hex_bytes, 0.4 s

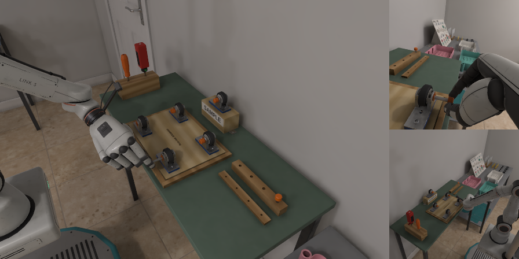R -163 597 595, 53 85 0, 41 -26 -87, 2, tips 22 50 176, 22 82 178, 9 64 89, -14 60 79, -31 60 72. Base. Camera 665, -2 62 78, 100 3 0

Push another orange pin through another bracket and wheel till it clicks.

84C7FA82C800800800FFD800800800800800800800800800800800800800800800800800800
